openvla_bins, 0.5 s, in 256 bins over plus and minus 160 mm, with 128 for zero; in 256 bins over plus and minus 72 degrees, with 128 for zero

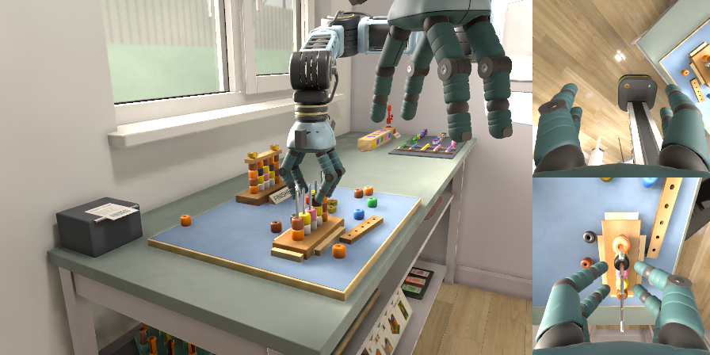R 86 26 769, 3 97 26, 85 11 -52, 34, tips 19 -25 131, 19 25 131, -19 24 131, -19 -24 131. L 155 -59 385, 4 96 26, -23 -24 94, 112, tips 19 66 131, 19 -66 131, -19 -66 131, -19 66 131. Base. Camera 337, -4 -97 -26

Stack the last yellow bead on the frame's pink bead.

133 81 178 111 126 139 77 128 128 128 128 128 128 128 128 128 128 128 128 128 128 128 128 128 128 255 128 128 128 128 128 128 128 128 128 128 128 128 128 128 128
